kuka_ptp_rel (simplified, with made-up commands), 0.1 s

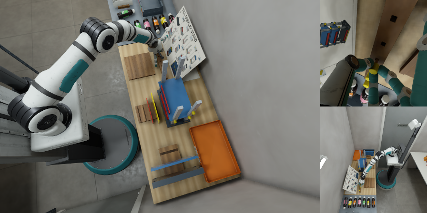R joints -38 72 66 19 18 -121, 640 483 52, 26 33 -91, -79 61 0, 11, tips 0 -13 146, 112 -37 130, 9 12 146, -8 10 147, -112 -36 130. Torso joints 838. Base. Camera 433 -253 1026, 11 29 -95, 96 -26 3

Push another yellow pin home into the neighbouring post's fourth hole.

PTP_REL {A1 0.00, A2 -1.36, A3 1.01, A4 -0.32, A5 0.33, A6 0.34}
GRIP(0.0)
SET_thumb({thumb_x 0.0, thumb_y 1.6, thumb_z -2.3})
SET_index({index_x -1.8, index_y 1.2, index_z 1.8})
SET_middle({middle_x -1.3, middle_y -1.7, middle_z -2.1})
SET_ring({ring_x 0.6, ring_y -1.8, ring_z -1.4})
